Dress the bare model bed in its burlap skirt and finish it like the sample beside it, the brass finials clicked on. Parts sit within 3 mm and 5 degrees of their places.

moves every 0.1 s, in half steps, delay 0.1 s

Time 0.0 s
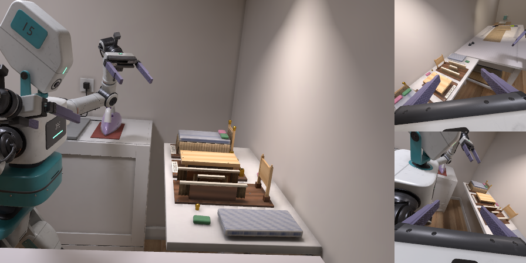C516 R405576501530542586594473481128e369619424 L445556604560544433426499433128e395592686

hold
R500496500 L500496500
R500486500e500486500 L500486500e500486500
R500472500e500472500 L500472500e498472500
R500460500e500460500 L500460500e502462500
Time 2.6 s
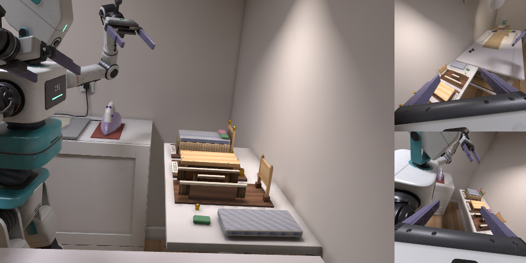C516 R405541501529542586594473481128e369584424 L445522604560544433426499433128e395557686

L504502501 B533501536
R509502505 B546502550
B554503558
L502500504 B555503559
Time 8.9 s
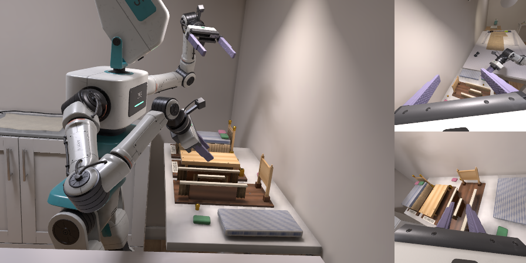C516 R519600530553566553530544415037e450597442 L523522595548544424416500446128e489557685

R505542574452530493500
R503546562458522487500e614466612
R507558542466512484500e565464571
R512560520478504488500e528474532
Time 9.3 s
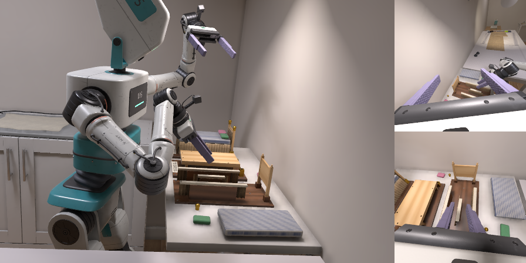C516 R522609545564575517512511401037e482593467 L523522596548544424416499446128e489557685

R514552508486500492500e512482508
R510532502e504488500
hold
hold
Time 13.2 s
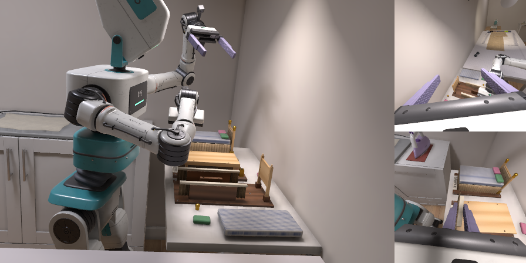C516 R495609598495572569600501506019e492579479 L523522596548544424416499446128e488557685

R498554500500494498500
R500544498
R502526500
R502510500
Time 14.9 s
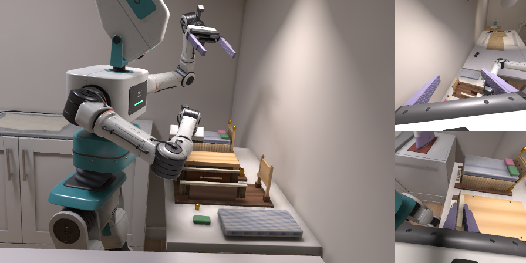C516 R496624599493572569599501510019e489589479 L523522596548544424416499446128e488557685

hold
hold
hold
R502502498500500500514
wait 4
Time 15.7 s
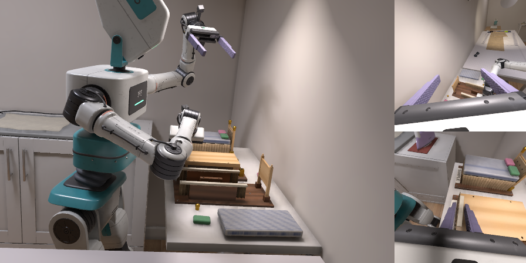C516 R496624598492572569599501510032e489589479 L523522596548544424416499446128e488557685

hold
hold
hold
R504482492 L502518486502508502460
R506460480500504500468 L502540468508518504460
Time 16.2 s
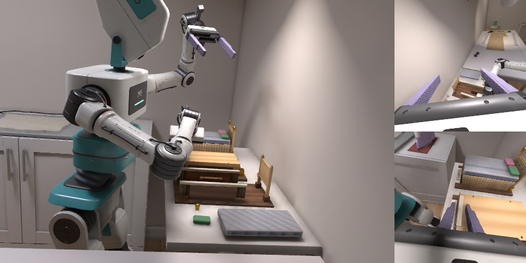C516 R496624598492572569599501510032e489589479 L523522596548544424416499446128e488557685

R507446456500512500500 L501568446514532506460
R513446432500522500500 L499588432518544508500
R523454408500532500500 L499598426524552508460
R530466390500538500500 L497602426528558506460
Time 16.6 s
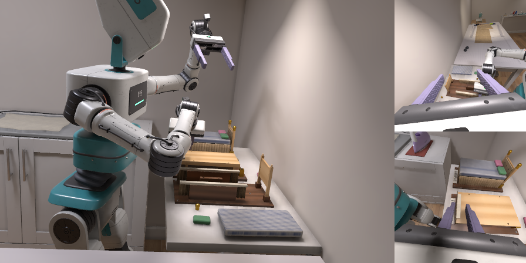C516 R498614589499572570600501501033e487584470 L523536585528553420406500467092e494562680

R536478379500542500500 L495604426530564502462
R540488377500544500500 L495604430532566498500
R546494379500546500500 L497604436532568494500
R552498379500548500500 L497602438530568490500e541486403
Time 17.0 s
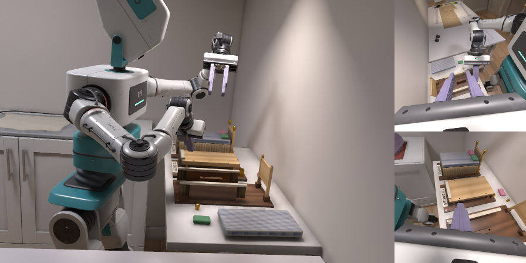C516 R506608564521572567595500469000e470580449 L522558569490570430401500514035e508567662

R558500381500550500500 L499600440530568486500
R560502381500550500500 L503600442528568482500e521456412
R564504381500548500500e432480467 L505602440524568478500e513446414
R568506383500546500500 L509602442520566474500e509466402
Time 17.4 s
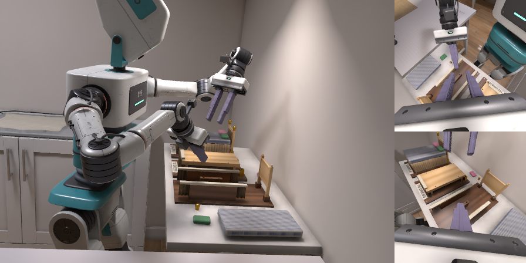C516 R518608537544571555577500437000e452577437 L522581555467585460422499563035e515562640

R570506387500546500500 L511602440516564472500e503494398
R572508389500544500500 L513602438512562472500
R577506391498538498500 L511600438508556474500
R581506395498534498500 L509596442506548476500
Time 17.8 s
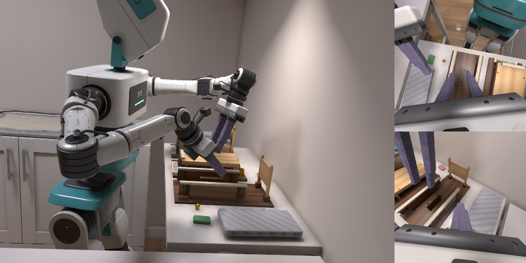C516 R533610512560571537551501414000e442574433 L524603543471595488461500592035e515559618

R583506405500522500500 L507576456502534482500
R579506417500508500500 L506552470500522488500
R563504437 L504526486498510492500
R543502461 L502508496
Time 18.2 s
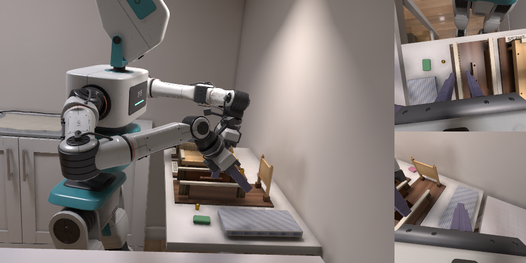C516 R551611491565571526537501407000e444575434 L525620533481598498488500599035e513564605

R522500482
hold
hold
hold
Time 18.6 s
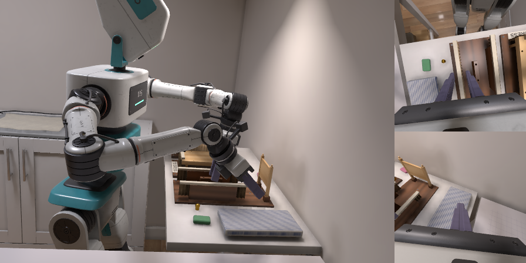C516 R557611485565571526537500407000e446576434 L525621532483599497489501599035e513564605

hold
hold
L498510498
L498520498
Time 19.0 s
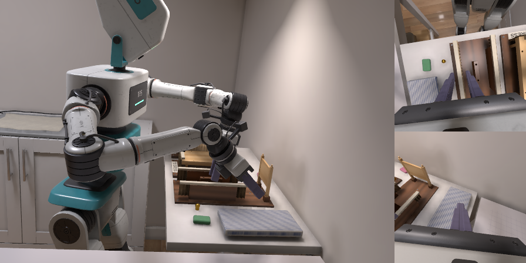C516 R557611485566571526537500407000e446576434 L525621532483599497489501599035e513564605

R502500500 L498526500
L498524500
L500514500
hold
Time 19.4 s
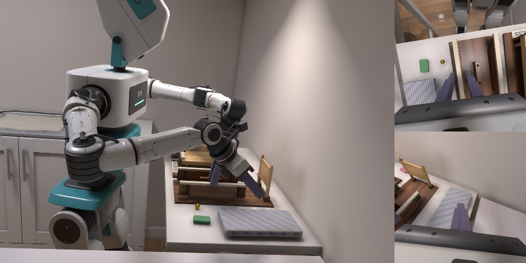C516 R557611485565571526537500407000e446576434 L525626532483598497489501599035e513567605

hold
L500500500500502502464
hold
L500500500500500500500
hold
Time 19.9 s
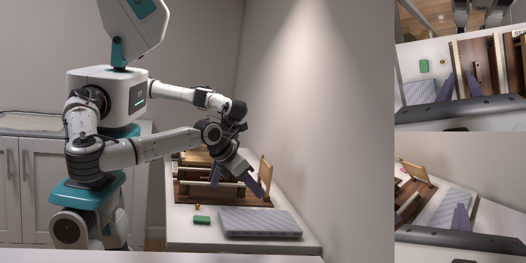C516 R557611485565571526537500407000e446576434 L525627532482598497490501600035e513567605

hold
hold
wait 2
L500476500
L500450500
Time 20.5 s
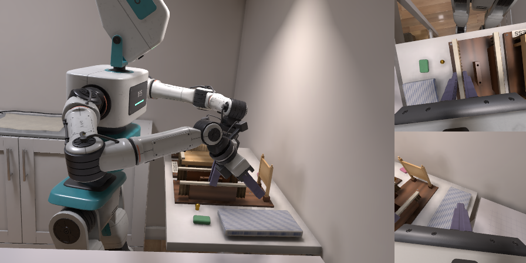C516 R557611485566571526537500407000e446576434 L525627532482598497490501599018e513567605

L498426500500498500500
L498418502500490500500
L500428514502464500500
L502446528500436500500
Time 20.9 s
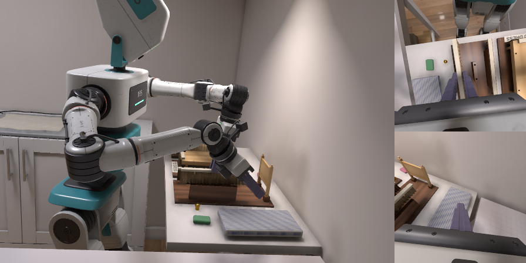C516 R557611485566571526537500407000e446576434 L525612532483598497487501599018e513559605

L501464538500424502500
L501476546500420502500
L503486546500418502500
L503490546500418502500
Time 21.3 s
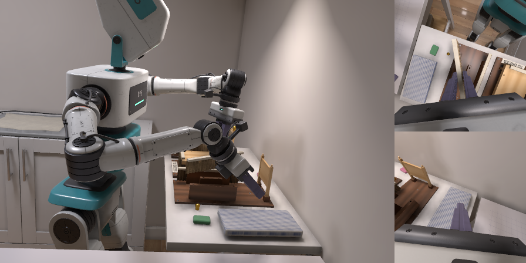C516 R557611485565571526537500407000e446576434 L525603540487598489438501578018e515556618

L503494546500418502500
L503498544500420500500
L503500544500420500500
L505500544502418502500
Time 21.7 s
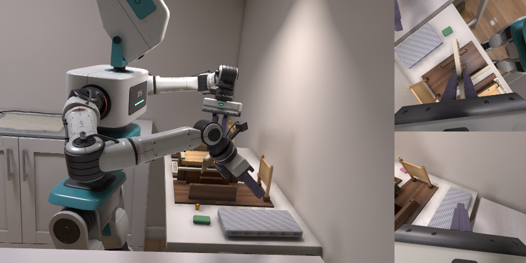C516 R557611485565571526537500407000e446576434 L526602550496598482404501528018e515555633

L505502544500418502500
L505504546500418502500
L503504548500420502500
L503506548500420500500
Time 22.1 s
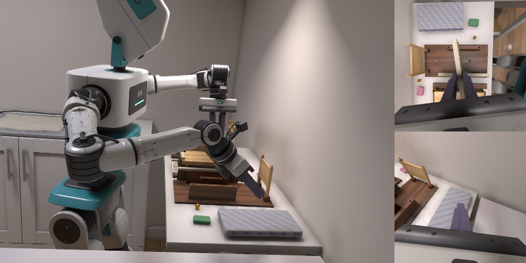C516 R557611485565571526537500407000e446576434 L527602560506598483406500467018e513554644

L503508548502418500500
L503510550502418502500
L503512552500418502500
L503516554500418500500
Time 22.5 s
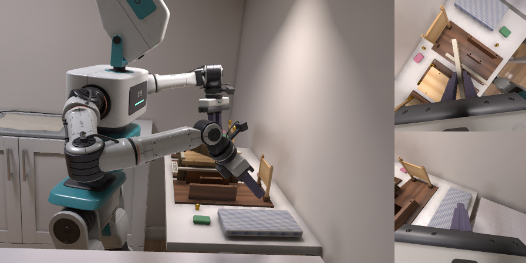C516 R557611485566571526537500407000e446576434 L527604571515598490442500419018e511552651

L501524552500420500500
L501534548500426500500e492504520
L500546532500448500500e496512512
L500554514500472500500e500518506
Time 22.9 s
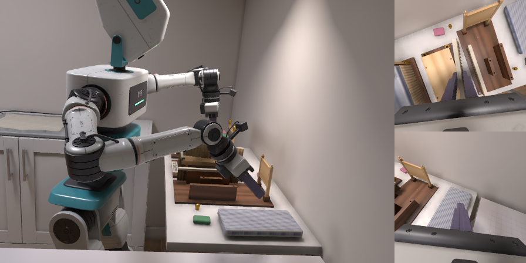C516 R557611485566571526537500407000e446576434 L527609582518598499497500400018e509553657

L500554504
L500546500500498500500
L498528500
L500508500500500500500
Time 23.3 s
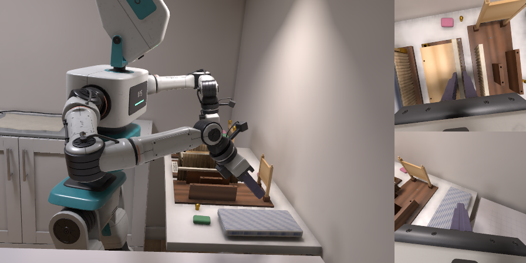C516 R557611485565571526537500407000e446576434 L527621584518598502510500401018e509557657

L500500500
hold
hold
L500500504
L498502508500498500500
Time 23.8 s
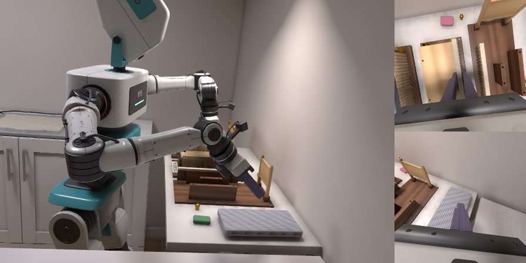C516 R557611485566571526537500407000e446576434 L527622584518598502510500401018e509558657

L498508508
L500512504
L500516502
L498516502
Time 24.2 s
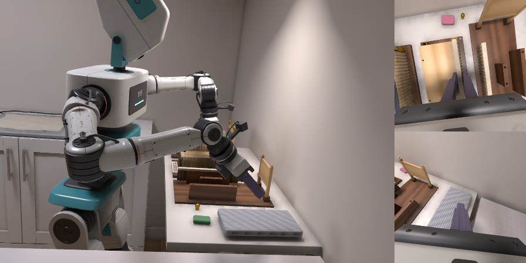C516 R557611485566571526537500407000e446576434 L527623585518598502510500401018e509558659

L498512502
L500508502
hold
hold
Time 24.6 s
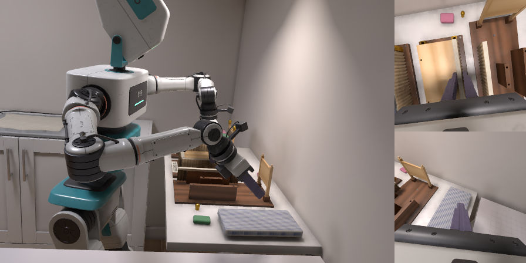C516 R557611485566571526537500407000e446576434 L527626585518598502510500401018e509560659

hold
hold
hold
L500502502500500500514
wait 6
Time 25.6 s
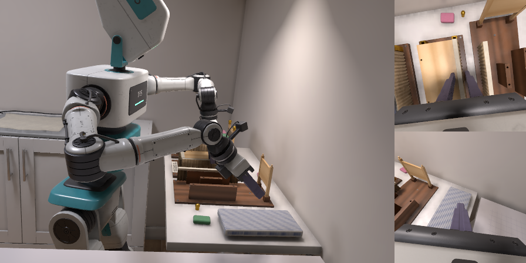C516 R557611485565571526537500407000e446576434 L527626585518598502511500401032e509560659

hold
L498482500500500500504
L496466496
L492462478
L487470456500500496500
